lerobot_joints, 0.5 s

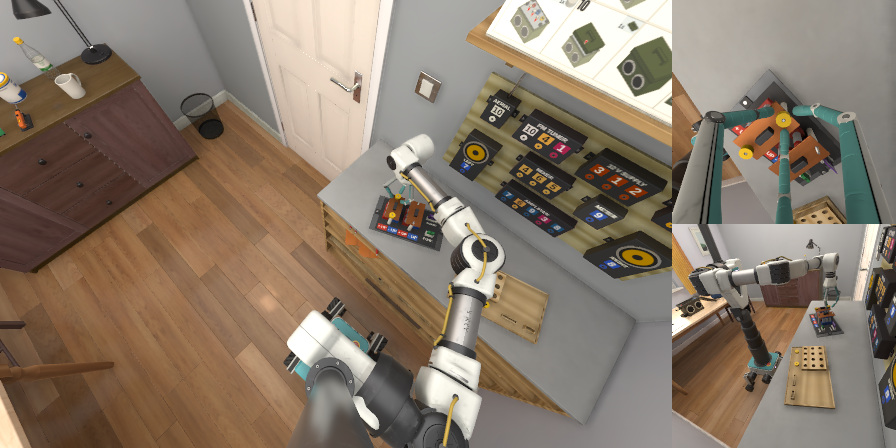R joints 90 -9 -96 60 91 -84 124, 630 182 90, 0 0 -100, 58 -82 0, 35, tips 0 -24 199, 20 10 199, -21 13 199. Torso joints 362. Base. Camera 51 36 1044, 31 26 -92, 63 -77 0
{"j1.pos": 90.2, "j2.pos": -8.9, "j3.pos": -96.0, "j4.pos": 59.8, "j5.pos": 91.2, "j6.pos": -84.2, "j7.pos": 123.6, "grip.pos": 20, "thumb_x.pos": 0.0, "thumb_y.pos": -23.8, "thumb_z.pos": 199.1, "index_x.pos": 20.5, "index_y.pos": 10.3, "index_z.pos": 199.5, "middle_x.pos": -20.6, "middle_y.pos": 13.2, "middle_z.pos": 198.8, "t1.pos": 362.0, "forward.pos": 0.0, "left.pos": 0.0, "turn_left.pos": 0.0}

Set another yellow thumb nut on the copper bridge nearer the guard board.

{"j1.pos": 93.2, "j2.pos": -3.2, "j3.pos": -94.1, "j4.pos": 68.7, "j5.pos": 92.6, "j6.pos": -86.5, "j7.pos": 111.6, "grip.pos": 18, "thumb_x.pos": 0.0, "thumb_y.pos": -22.9, "thumb_z.pos": 199.5, "index_x.pos": 19.4, "index_y.pos": 11.4, "index_z.pos": 198.9, "middle_x.pos": -19.2, "middle_y.pos": 11.2, "middle_z.pos": 199.1, "t1.pos": 362.7, "forward.pos": -0.1, "left.pos": -0.2, "turn_left.pos": 0.0}
